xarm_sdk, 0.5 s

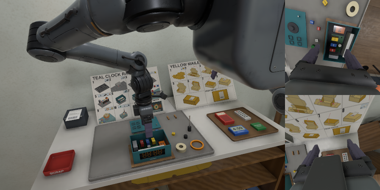R 538 -259 214, 42 0 -91, 0 -100 0, 94. L 306 237 125, 0 0 -100, -100 0 0, 81. Base. Camera -278 320 557, 90 -12 -42, -18 -98 -10
right.set_servo_cartesian([537.8, -259.4, 214.1, -179.8, -25.0, -0.1])
right.set_gripper_position(850)
left.set_servo_cartesian([305.6, 236.7, 125.2, -179.7, -0.1, -90.2])
left.set_gripper_position(734)
base.move(0.0, 0.0, 0.0)

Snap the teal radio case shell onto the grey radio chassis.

right.set_servo_cartesian([537.1, -260.0, 214.2, -179.8, -25.0, -0.1])
left.set_servo_cartesian([283.9, 236.4, 95.9, -179.8, 0.0, -90.7])
left.set_gripper_position(850)
base.move(0.0, -0.1, 0.0)
